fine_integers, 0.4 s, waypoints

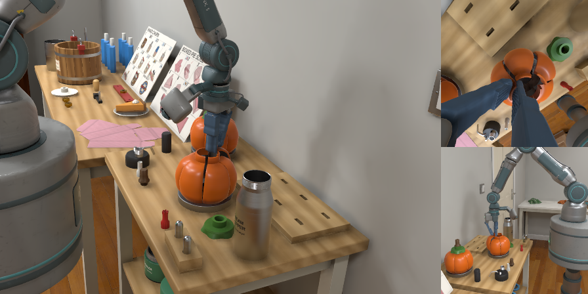R 522 127 146, -1 1 -100, -82 -57 0, 7. Base. Camera 129 -902 622, 34 85 -40, 93 -35 5
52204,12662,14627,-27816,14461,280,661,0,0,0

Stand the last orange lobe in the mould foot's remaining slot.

52117,12553,14442,-27795,14442,168,0,-1,-25,-1
